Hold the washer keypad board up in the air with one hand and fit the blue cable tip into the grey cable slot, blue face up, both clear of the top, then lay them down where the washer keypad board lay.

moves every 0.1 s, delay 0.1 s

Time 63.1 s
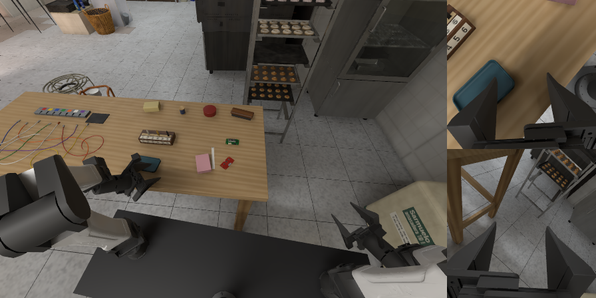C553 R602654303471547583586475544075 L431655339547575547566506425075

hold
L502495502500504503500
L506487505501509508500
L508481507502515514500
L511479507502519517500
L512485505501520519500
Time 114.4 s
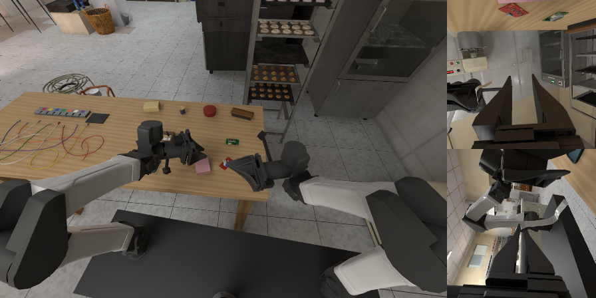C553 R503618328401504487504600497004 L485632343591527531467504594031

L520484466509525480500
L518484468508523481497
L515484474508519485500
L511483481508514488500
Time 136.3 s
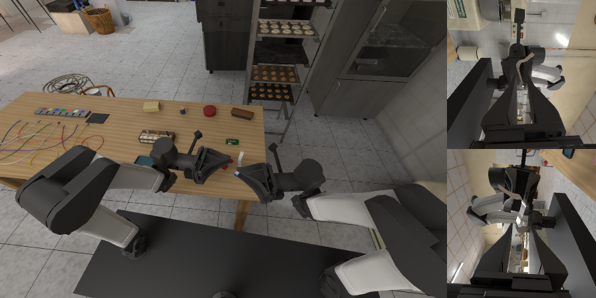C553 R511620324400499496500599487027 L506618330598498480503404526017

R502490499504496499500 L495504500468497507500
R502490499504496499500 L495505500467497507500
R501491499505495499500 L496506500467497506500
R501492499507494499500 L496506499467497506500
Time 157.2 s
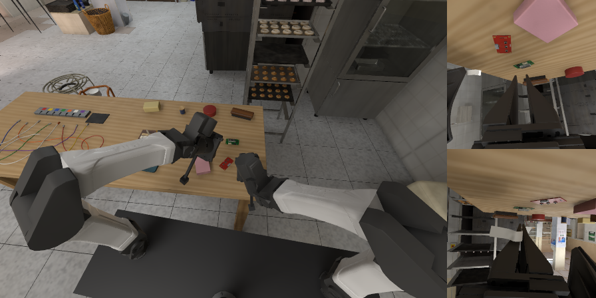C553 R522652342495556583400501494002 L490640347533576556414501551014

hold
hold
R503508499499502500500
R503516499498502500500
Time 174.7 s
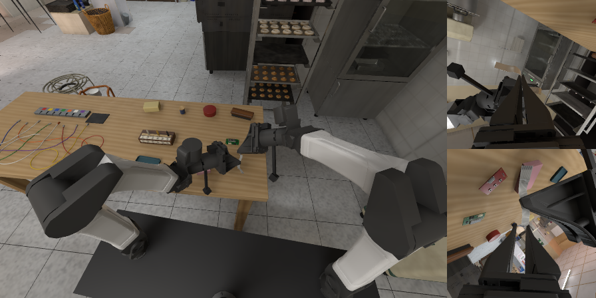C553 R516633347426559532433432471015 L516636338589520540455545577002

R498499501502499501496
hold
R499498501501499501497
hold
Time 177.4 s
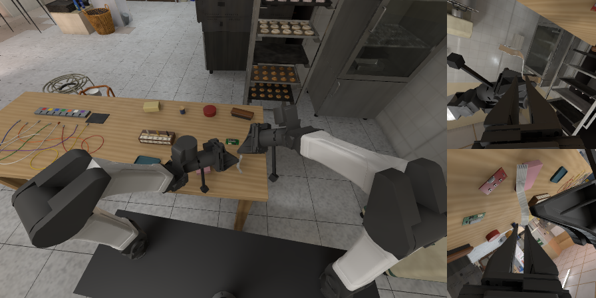C553 R516633347426559532433432471011 L512631338589517542455544578012

hold
hold
L498507494498502502500
hold
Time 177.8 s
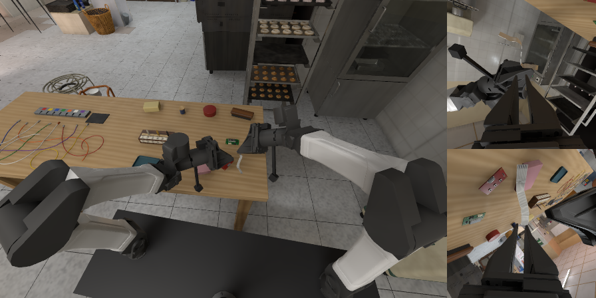C553 R516633347426559532433432471011 L508629337589519541455544578012

hold
R505497499506493499500
R510497497511488498500 L500501499500501502500
R515496494515482496500 L501501506503504508500
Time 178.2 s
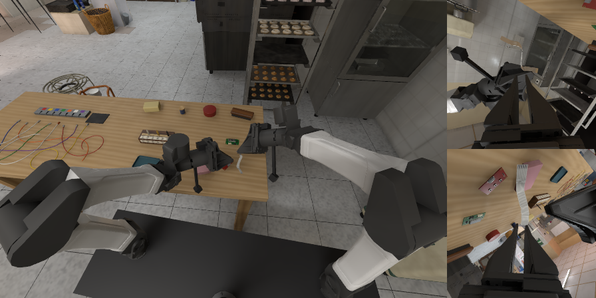C553 R516633347426559532433432469011 L508630337589519541455545577012

R518497491517479495500 L502501514505506515500
R518497488518477495500 L501507519507510521500
R518498487518476494500 L499520519507512525500
R518498486519476494500 L495532515506515528500
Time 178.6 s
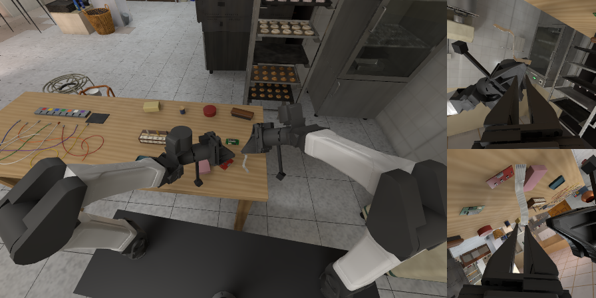C553 R521633347424558529437442449011 L510626343589524539455534582012

R517499486519476494500 L493537512505517529500
R517499486519476494500 L492536510506519528500
R516500486519476495500 L491534508506521526540
R516500486518476495500 L489533505505523525540
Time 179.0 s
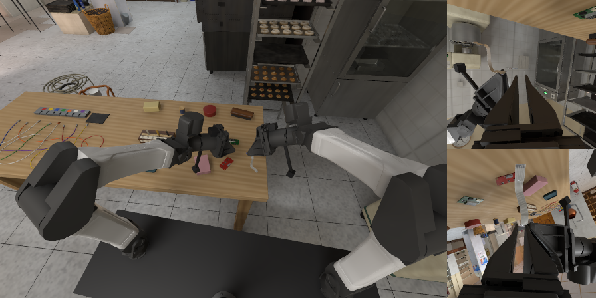C553 R526632344422558524445456429011 L510633350585542531459517590013

R516500486518475495500 L489530504504524524540
R515500485518475494500 L488526502504526522530
R514500485519476494500 L488523500503527520500
R513500485518477495500 L486520497502528519500
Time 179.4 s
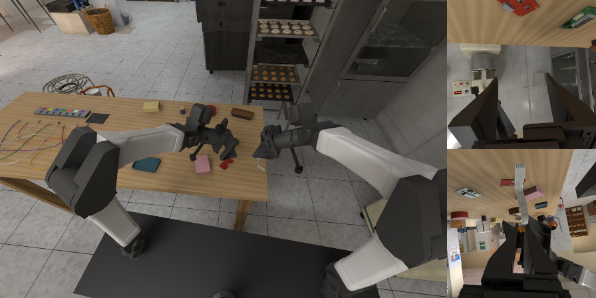C553 R531633342422560518459472413011 L509639355580557519475504597075

R511501487517479496500 L486516495501529517500
R509502489513482497500 L486513492500531515500
R506501491509487498500 L486510490499532513500
R503500493506491499500 L486509488498532511500
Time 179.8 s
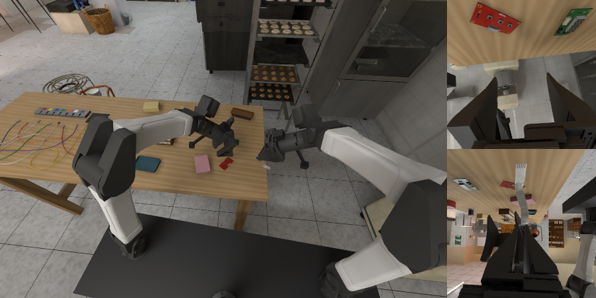C553 R534633339422561513474488404011 L507642358573568504499496600075

R501499495 L486508485497533508500
L486509483496533506500
L487511482496533504500
L488519481495532501500
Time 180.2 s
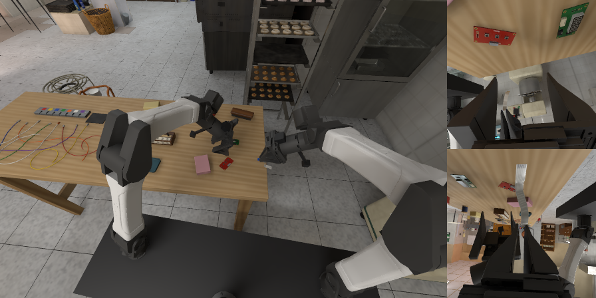C553 R535634338422562511479492403011 L505643359566574485526496596075

L490526481495530499500
L492526482495524498500
L495520485496518498500
hold
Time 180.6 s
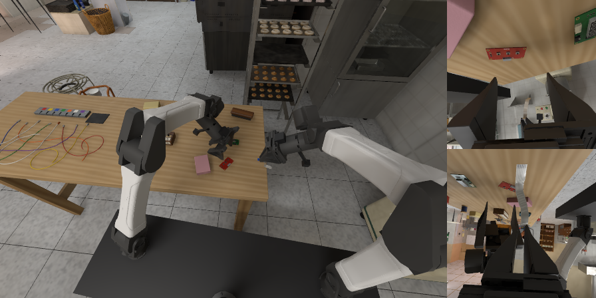C553 R535634338422562511479492402011 L503651356559574466550500587075

L499504494
L500501496499504498500
hold
hold
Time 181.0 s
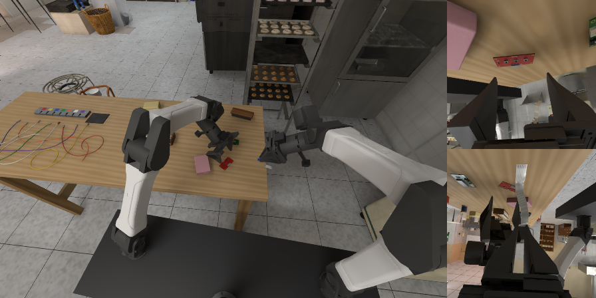C553 R535634338422562511479492402011 L502653354557573462556500583075

L501504494496504499500
L501509490493507499500
L500514488492508500500
L499515487493507500500
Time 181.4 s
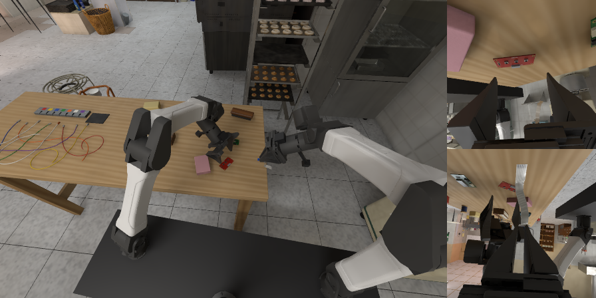C553 R535634338422562511479492402011 L502654354555572458558502581075

L499511489494506499500
L500507492
L501504495
hold
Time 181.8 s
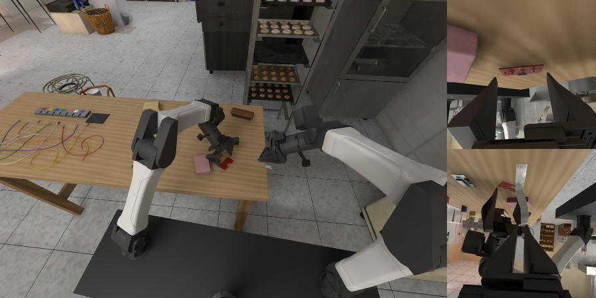C553 R535634338422562511479492402011 L502658351553570452563506578075

hold
L502503498
L504505498
L504507498
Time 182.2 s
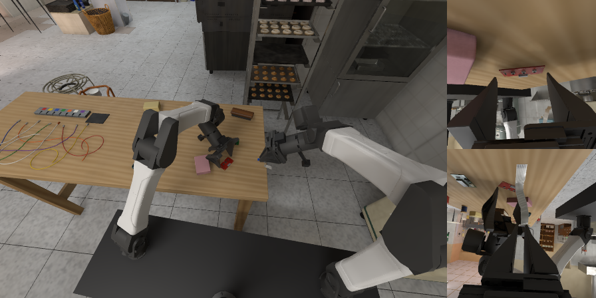C553 R535634338422562511479492402011 L502658351553570451563506577075

L504508498
L504507499
L503506499
L503504500
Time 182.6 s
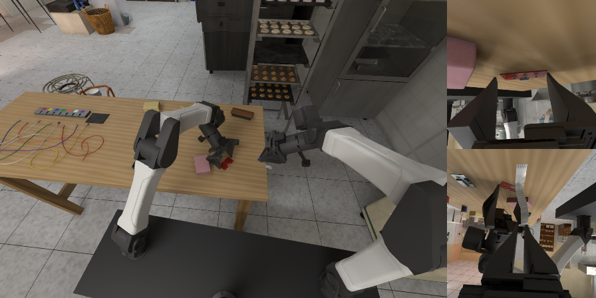C553 R535634338422562511479492402011 L502660351552570451563507577075

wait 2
L503504501
L503505502
hold
L503506502
hold
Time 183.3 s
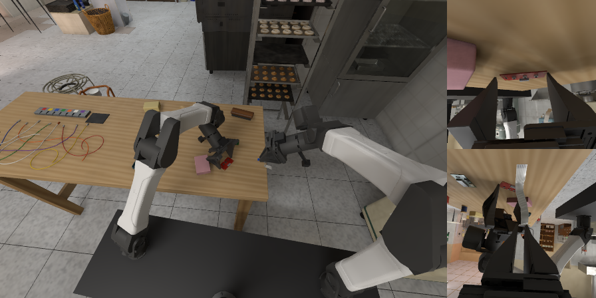C553 R535634338422562511479492402011 L502660351553569450563507577075

hold
L503506501502500499500
L503506501502500499495
hold
L502506501502500499495
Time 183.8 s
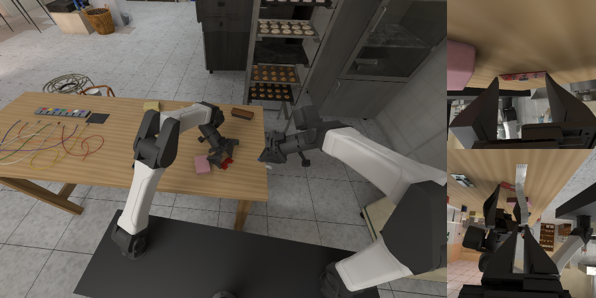C553 R535634338422562511479492402011 L503660351554569451563506578070

hold
L502505501502501499495
hold
hold
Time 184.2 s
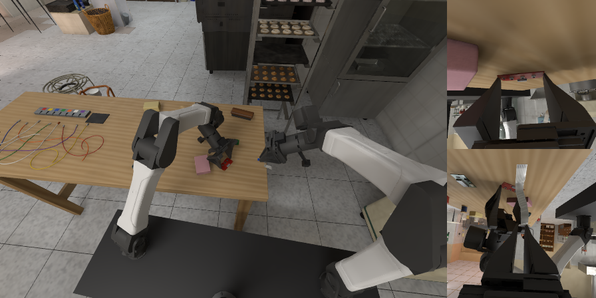C553 R535634338422562511479492402011 L502660350554569451563506578064

hold
L503500501501501500495
L503493501501500500500
L504481499502496500500
L503469497501490501500
L504459492501484501500
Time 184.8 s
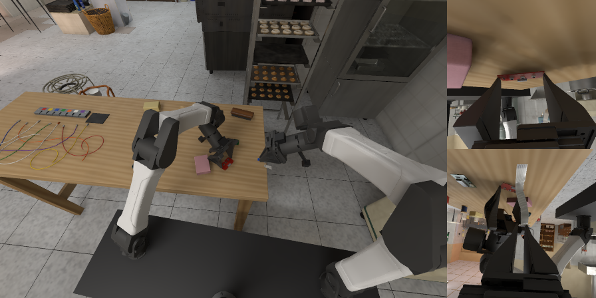C553 R535634338422562511479492402011 L503657350555569453561504579064

L505456489500479501500
L508458486500476501500
L511460485500475501500
L515462485500474500500
